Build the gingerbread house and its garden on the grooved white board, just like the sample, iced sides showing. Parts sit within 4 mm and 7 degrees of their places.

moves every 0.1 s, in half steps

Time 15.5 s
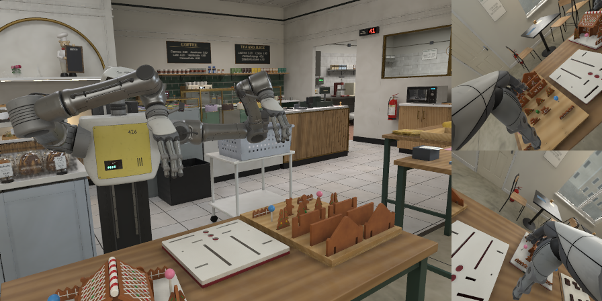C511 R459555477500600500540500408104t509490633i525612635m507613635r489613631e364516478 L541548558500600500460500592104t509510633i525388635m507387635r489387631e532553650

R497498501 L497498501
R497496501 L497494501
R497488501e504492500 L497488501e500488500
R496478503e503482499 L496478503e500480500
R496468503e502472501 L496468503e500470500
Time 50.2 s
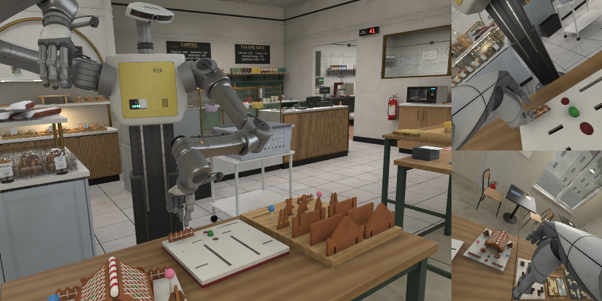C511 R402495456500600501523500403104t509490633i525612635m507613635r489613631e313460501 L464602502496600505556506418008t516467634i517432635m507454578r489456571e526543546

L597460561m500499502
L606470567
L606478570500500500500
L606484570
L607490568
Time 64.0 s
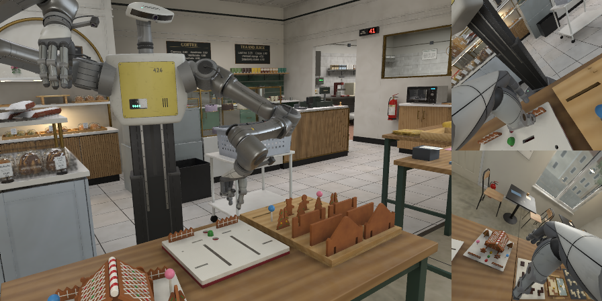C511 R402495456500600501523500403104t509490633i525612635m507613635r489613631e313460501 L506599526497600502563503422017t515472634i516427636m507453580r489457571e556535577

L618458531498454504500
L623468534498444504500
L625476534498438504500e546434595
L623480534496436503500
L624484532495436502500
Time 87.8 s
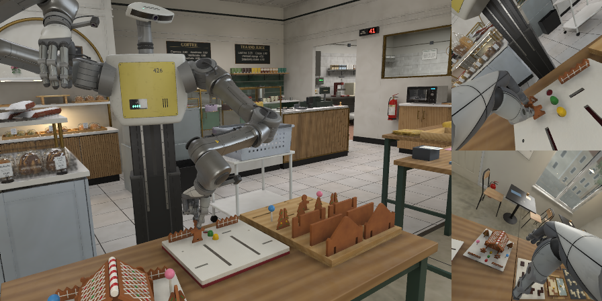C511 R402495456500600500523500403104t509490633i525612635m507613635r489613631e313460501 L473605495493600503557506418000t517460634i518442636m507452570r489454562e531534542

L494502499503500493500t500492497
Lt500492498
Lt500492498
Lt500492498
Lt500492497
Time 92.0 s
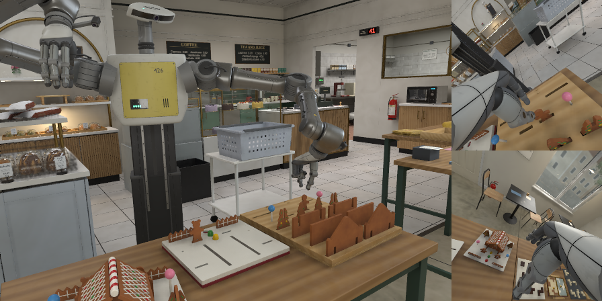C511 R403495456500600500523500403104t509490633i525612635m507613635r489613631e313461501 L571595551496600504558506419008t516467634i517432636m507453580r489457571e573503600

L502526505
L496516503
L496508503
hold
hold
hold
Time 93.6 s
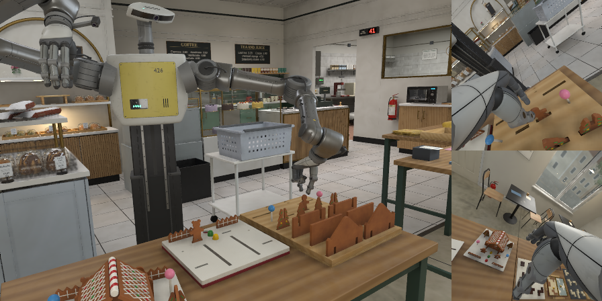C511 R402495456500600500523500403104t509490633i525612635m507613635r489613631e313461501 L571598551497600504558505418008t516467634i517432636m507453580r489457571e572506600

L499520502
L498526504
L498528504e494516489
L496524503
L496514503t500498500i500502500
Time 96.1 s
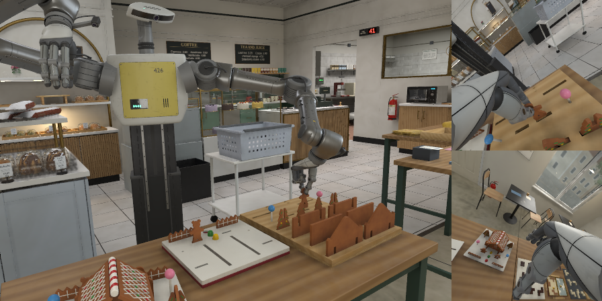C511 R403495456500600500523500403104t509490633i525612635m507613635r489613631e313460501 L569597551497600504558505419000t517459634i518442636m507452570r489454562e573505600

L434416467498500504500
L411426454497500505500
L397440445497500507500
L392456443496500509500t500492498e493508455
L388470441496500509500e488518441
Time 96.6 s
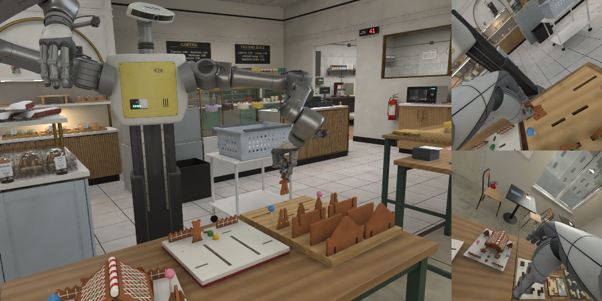C511 R402495456500600500523500403104t509490633i525612635m507613635r489613631e313460501 L547580538493600501558505419000t517459634i518442636m507452570r489454562e573500594

L386484438496500509500
L385494439494502508500
L385508439494502508500
L387522440494500508500t500492497
L392538443496500509500t500492497
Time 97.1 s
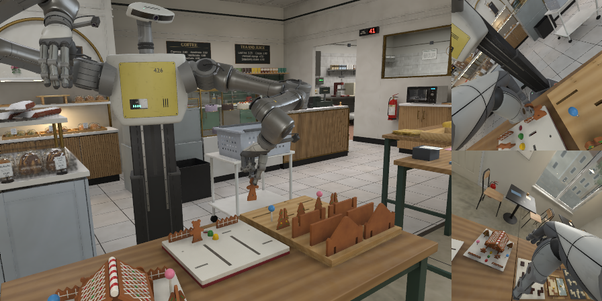C511 R402495456500600500523500403104t509490633i525612635m507613635r489613631e313460501 L520580523487599498556505418000t517459635i518442636m507452570r489454562e566511577

L399550446494500508500t500492497e451560431
L420560458t500492498
L445562472496500503500t500492498
L469552486t500492498
L486538496t500492497
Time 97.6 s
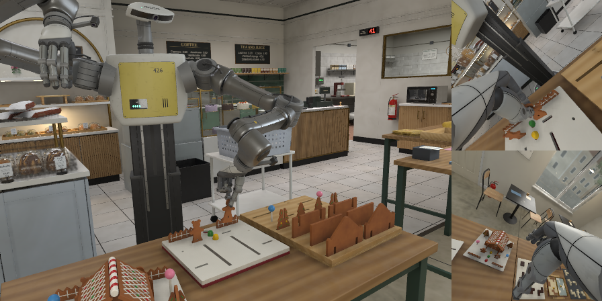C511 R402495456500600500523500403104t509490633i525612635m507613635r489613631e313460501 L498595511483598496556506417000t517459635i518442636m507452570r489454562e556525565

L496524503t500492497
L500514504t500492497
Lt500492498
L500500500t500492498
Lt500492498
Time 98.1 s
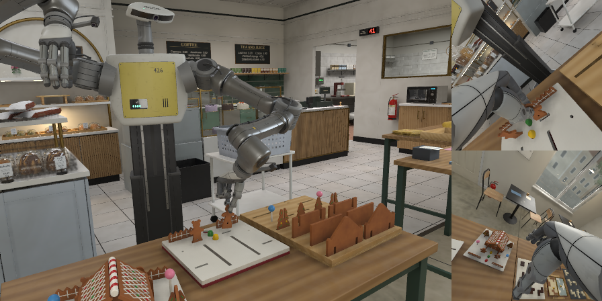C511 R402495456500600500523500403104t509490633i525612635m507613635r489613631e313460501 L498599511483598495556506417000t517459634i518442636m507452570r489454562e555527565

Lt500492497
Lt500492497
Lt500492497
L500498504t500492498
Lt500492498
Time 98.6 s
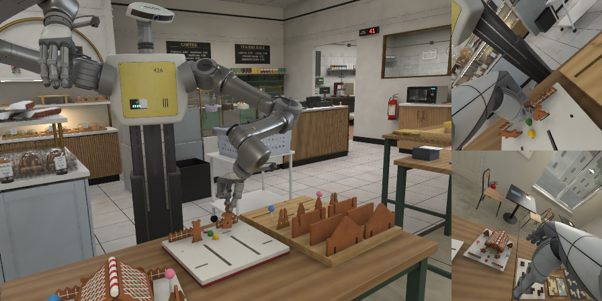C511 R402495456500600500523500403104t509490633i525612635m507613635r489613631e313460501 L498599511483598495556506417000t517459634i518442636m507452570r489454562e555527565

L501500503t500492498
Lt500492498
Lt500492497
Lt500492497
Lt500492497
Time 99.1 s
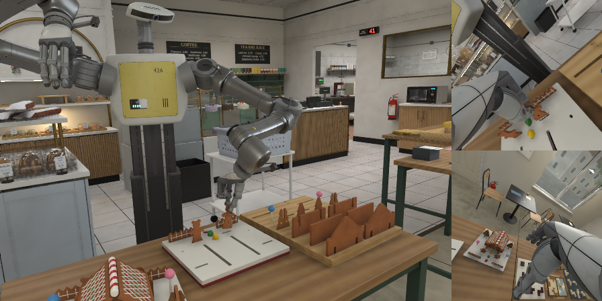C511 R402495456500600500523500403104t509490633i525612635m507613635r489613631e313460501 L498599511483598495556506417000t517459634i518442636m507452570r489454562e555527565

Lt500492498
Lt500492498
Lt500492498
Lt500492498
Lt500492497
Lt500492497
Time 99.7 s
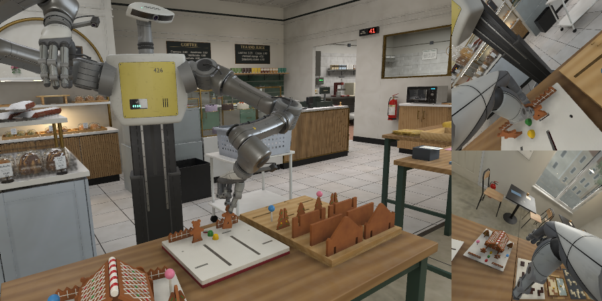C511 R402495456500600500523500403104t509490633i525612635m507613635r489613631e313460501 L498599511483598495556506417000t517459634i518442636m507452570r489454562e555527565

L499500502t500492497
L496506503502498501500t500492498
L496510503t500492498
L498508504t500492498
L499506502t500492497
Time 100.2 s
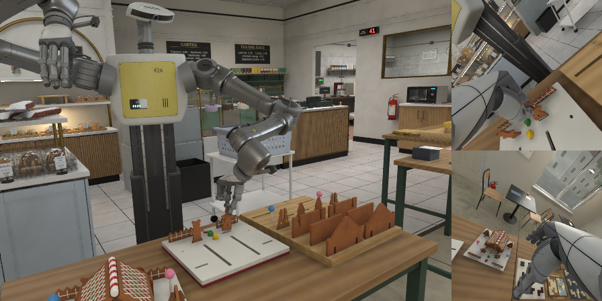C511 R402495456500600500523500403104t509490633i525612635m507613635r489613631e313460501 L498601511482598496557507418000t517459634i518442636m507452570r489454562e554528565

L499506502t500492497
L501506503t500492498
L503506504t499492498
L501506503501500498500t499492498
L496506500503500495500t499492497
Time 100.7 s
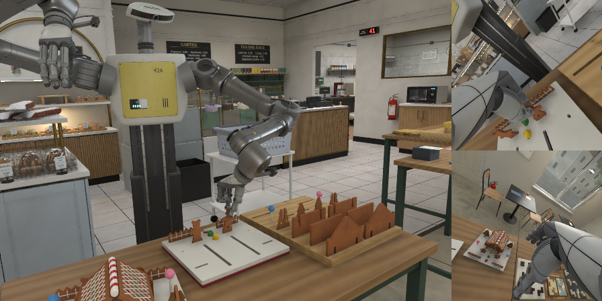C511 R402495456500600500523500403104t509490633i525612635m507613635r489613631e313460501 L498603511483598496557507418000t517459634i518442636m507452570r489454562e553529565

L490506498505500489500t499492497
L487506494509500485500t499492497
L486506493510500483500t499492498
L487506494509500485500t499492498
L493502497505500489500t499492498
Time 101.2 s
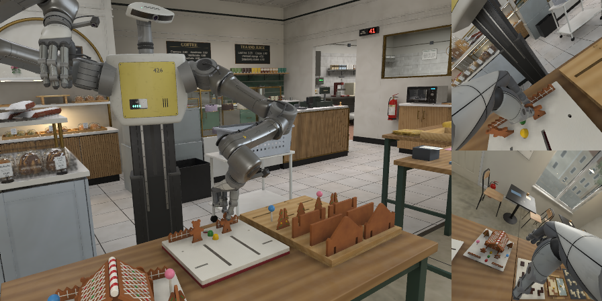C511 R402495456500600500523500403104t509490633i525612635m507613635r489613631e313460501 L496605510495600504557506418000t517460634i518442636m507452570r489454562e548530558

L496500500t499492497
Lt499492497
Lt499492497
Lt499492498
Lt499492498
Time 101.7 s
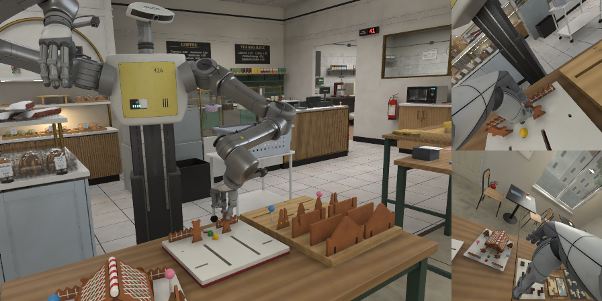C511 R402495456500600500523500403104t509490633i525612635m507613635r489613631e313460501 L496605510497600504558505418000t517460634i518442636m507452570r489454562e548530557

Lt499492498
L499500502t499492498
Lt499492497
Lt499492497
Lt499492497
Lt499492498
Lt499494499i501506498
Lt500498499i501502499
Lt500500499i500499500
Lt500501500
Lt500501500i500499500
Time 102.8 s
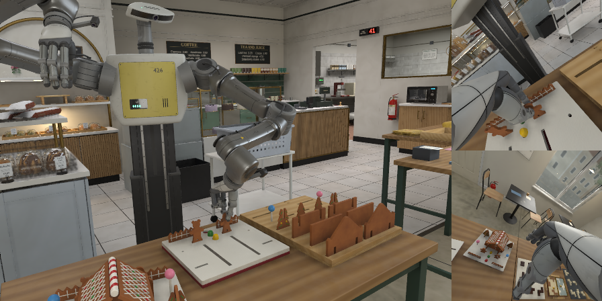C511 R402495456500600500523500403104t509490633i525612635m507613635r489613631e313460501 L495605510497600504558505418000t517461634i518440636m507452570r489454562e547530557

Lt500501500i500499500
Lt499503500i499497500
Lt499506500i499492500m500500502r500501503
Lm500501505r500501505
Lm500500505r500501506
Lt500501500m500499504r500501506
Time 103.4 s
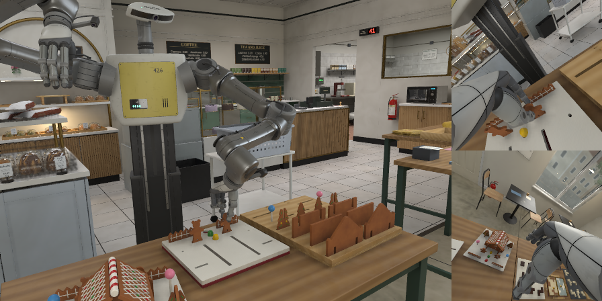C511 R402495456500600500523500403104t509490633i525612635m507613635r489613631e313460501 L495605510497600504558505418008t516467634i517433636m507453575r489456567e547530557

Lt500499500m500500502
Lm499500502
L499490502m499500502r500500501
L501478503t500501500i500499499m500500502
L502462501t499505500i499496499m500500502
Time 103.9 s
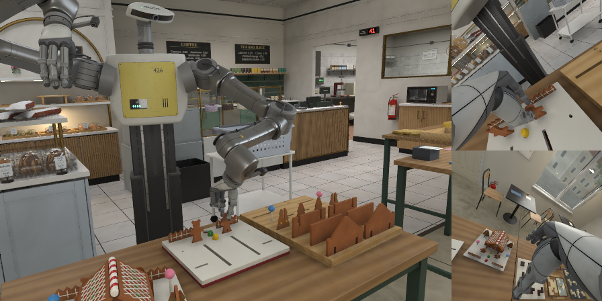C511 R402495456500600500523500403104t509490633i525612635m507613635r489613631e313460501 L495603510497600504558505418008t516466634i517432636m507452578r489456571e548529557

L506448501t498508500i499492500
L524434509t499507500m500501501e525458503
L548426520i500495500m500501501
L575438533t500502500
L594460544
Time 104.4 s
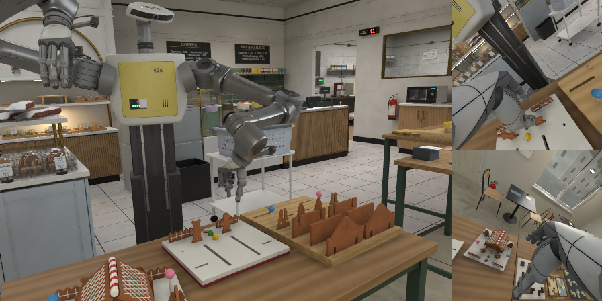C511 R402495456500600500523500403104t509490633i525612635m507613635r489613631e312460501 L505587513497600504558505418020t514475634i516424635m507453580r489456571e557518563

L602482550
L604498551
L599518548
L587534545
L562544533
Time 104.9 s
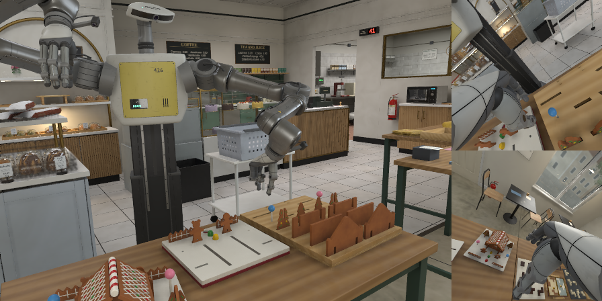C511 R402495456500600500523500403104t509490633i525612635m507613635r489613631e312460501 L531589526496600504558505418021t514475634i517423635m507453580r489456571e567512579

L536548521
L513540510
L502528505e494512493
L496516503e495506491
L496510503
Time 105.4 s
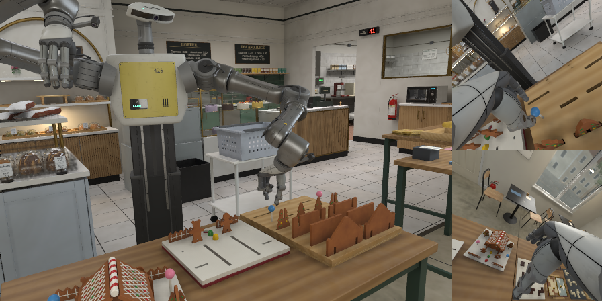C511 R402495456500600500523500403104t509490633i525612635m507613635r489613631e313461501 L536599529497600504558506418021t514475634i517423635m507453580r489456571e566515581

hold
L499500502
hold
hold
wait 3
L497496501
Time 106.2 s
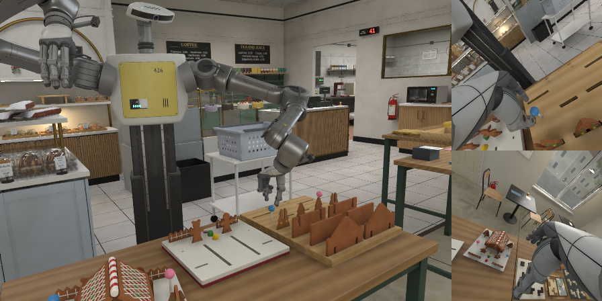C511 R402495456500600500523500403104t509490633i525612635m507613635r489613631e313460501 L536599529497600504558505418021t514475634i517423635m507453580r489456571e566516581

hold
hold
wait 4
L498508504500498500500
L498518504
L498524504
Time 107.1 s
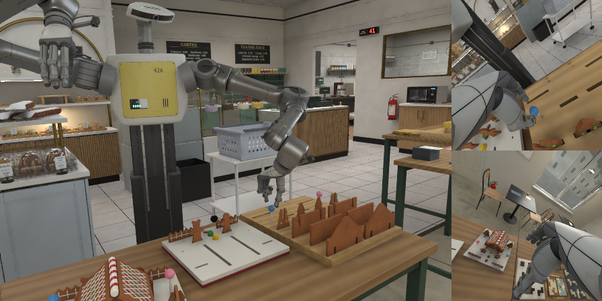C511 R402495456500600500523500403104t509490633i525612635m507613635r489613631e313460501 L536601529497600504558506419021t514475634i517423635m507453580r489456571e566517580

L498524504501500498500
L498520504
L496514503t501497500i500501500
L496506503t501494500i500504500
hold
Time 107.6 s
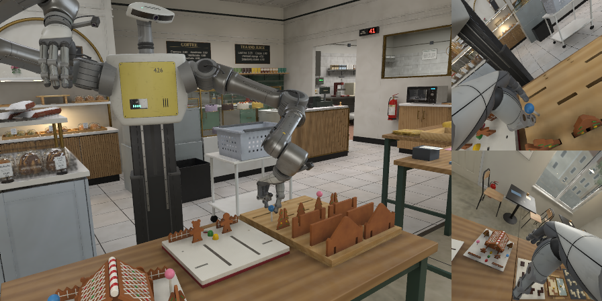C511 R402495456500600500523500403104t509490633i525612635m507613635r489613631e313460501 L536606529497600505558506419018t515472634i517424635m507453580r489456571e564520580

Lt501495500i500504500
Lt501496500i500504500
Lt501496500i500504500
Lt501496500i500504500
Lt500499500i500501500
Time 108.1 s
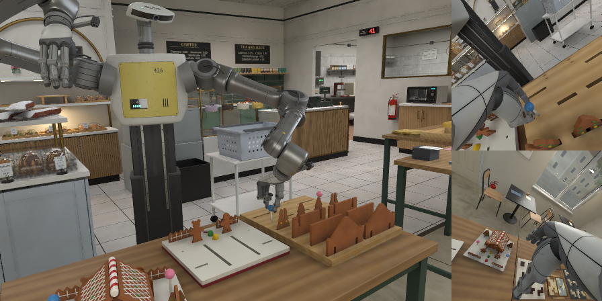C511 R402495456500600500523500403104t509490633i525612635m507613635r489613631e313460501 L536606529497600505558506419009t516466635i517429636m507453580r489456571e564520580

Lt500495498i500505498m500500499r500500499
Lt501492497i501509497m500500496r500500497
Lt501492498i501508498
Lt500492498m500500497r500500497
L499498502t500492498m500500497r500500497
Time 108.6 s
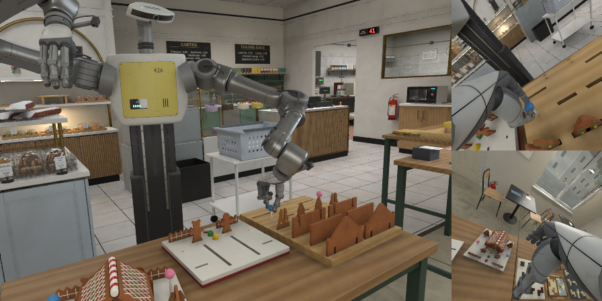C511 R402495456500600500523500403104t509490633i525612635m507613635r489613631e313460501 L536606529497600505558506419008t516465634i517430635m507453576r489456567e564520580

Lt500493498i501508498m500500497r500500497
Lt500493498m500500497r500499497
L499496502t500493498m500500497r500499497
L499488502
L497474501t500493498m500500497r500499497
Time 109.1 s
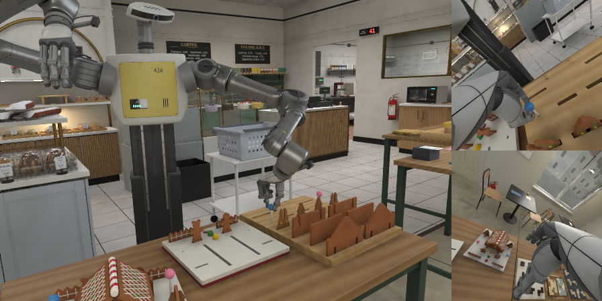C511 R402495456500600500523500403104t509490633i525612635m507613635r489613631e313460501 L536605529497600505558506419008t516465634i517430635m507453571r489455563e565519580

L495454497t500493498m500500497
L486440493t500493498m500499497r500499498
L457434473t500493498r500499499
L427434453t500493498m500499499
L405446438t500493498e471502429
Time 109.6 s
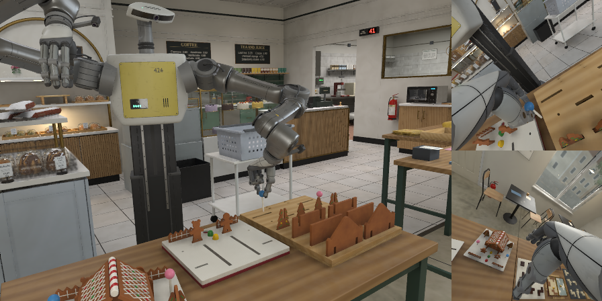C511 R402495457500600500523500403104t509490633i525612635m507613635r489613631e313460501 L525589522498600505558505419009t516465634i517430635m507452568r489454560e565514576

L397460432t500493498e461508418
L394470430499502502500t500493498
L394476430t500493498
L394482430t500493498
L394488430t500493498
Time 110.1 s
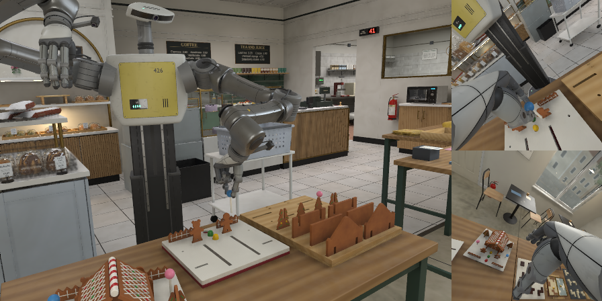C511 R402495456500600500523500403104t509490633i525612635m507613635r489613631e313460501 L497583502497600505558505418009t516465634i517430635m507451568r489454560e552518554

L394494430t500493498
L392498429t500493498e411508416
L394506430t500493498
L398516435t500493498
L415530447497502501500t500493498
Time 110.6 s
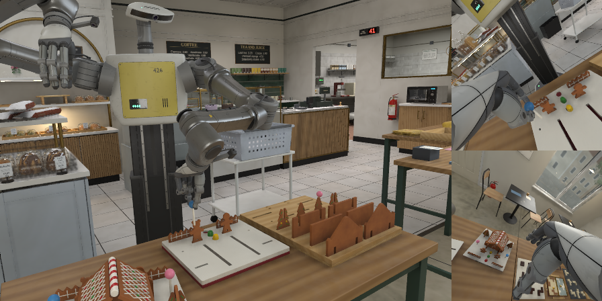C511 R402495456500600500523500403104t509490633i525612635m507613635r489613631e313460501 L469585483497600505557506418009t516465634i517430635m507451568r489454560e528521532

L439538460t500493498
L468538478t500493498
L490534493t500493498
L499524502t499493498
L503514504t499493498
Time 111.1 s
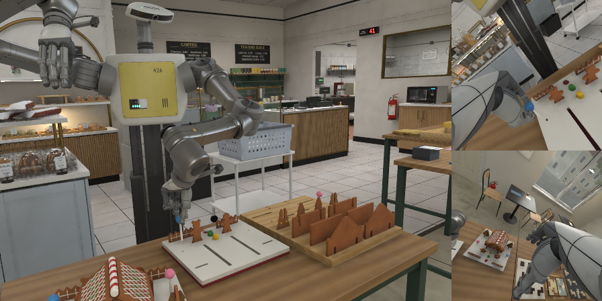C511 R402495456500600500523500403104t509490633i525612635m507613635r489613631e313460501 L462594478497600505557505418009t516465634i517430635m507451568r489454560e515525527

L503506504t499493498
Lt499493498
Lt499493498
Lt499493498
Lt499493498
Lt499493498
L503498504t499493498
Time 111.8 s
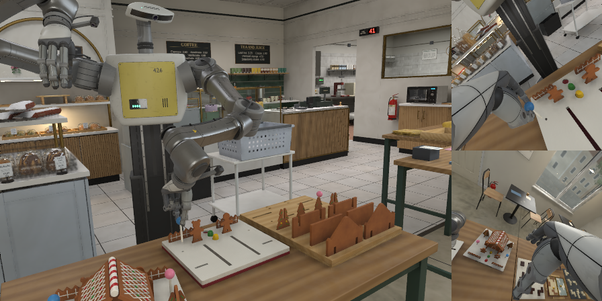C511 R402495456500600500523500403104t509490633i525612635m507613635r489613631e312460501 L463594479497600504557505418009t516465634i517430635m507451568r489454560e515526528

L505498504t499493498
Lt499493498
Lt499493499
Lt499493499
Lt499493498
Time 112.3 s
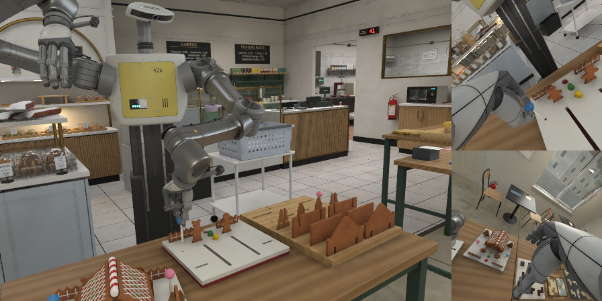C511 R402495456500600500523500403104t509490633i525612635m507613635r489613631e312460501 L463594479497600504557505418009t516466634i517430635m507451568r489454560e515526528

Lt499493498
Lt499493498
Lt499493498
Lt499493498
Lt499493498
Lt499493498
Lt499493498
L502498501504500500500t499493498
L502498496514500502500t499493498
